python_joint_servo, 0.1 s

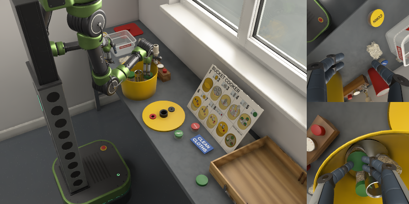R joints -28 3 97 16 -63 154, 477 21 920, -1 -1 -100, -63 -78 1, 18, tips 0 -18 146, 12 17 147, -12 17 147. L joints -3 -35 121 -48 -47 -105, 359 279 917, 34 7 -94, 64 71 29, 65, tips 0 41 145, 12 -40 147, -12 -40 147. Torso joints 754. Base. Camera -252 -1405 2152, 35 65 -68, 88 -48 -1
right.servo_j([-0.488, 0.050, 1.692, 0.285, -1.108, 2.693])
right.gripper.move(0.018)
right.move_thumb(0.000, -0.018, 0.146)
right.move_index(0.012, 0.017, 0.147)
right.move_middle(-0.012, 0.017, 0.147)
left.servo_j([-0.050, -0.605, 2.113, -0.835, -0.823, -1.837])
left.gripper.move(0.065)
left.move_thumb(0.000, 0.041, 0.145)
left.move_index(0.012, -0.040, 0.147)
left.move_middle(-0.012, -0.040, 0.147)
torso.move(0.754)
base.move(0.000, 0.000, 0.000)

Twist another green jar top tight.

right.servo_j([-0.444, 0.083, 1.659, 0.487, -1.244, 2.334])
right.move_thumb(0.000, -0.019, 0.146)
right.move_index(0.012, 0.017, 0.146)
right.move_middle(-0.012, 0.017, 0.146)
left.servo_j([-0.051, -0.605, 2.113, -0.836, -0.824, -1.836])
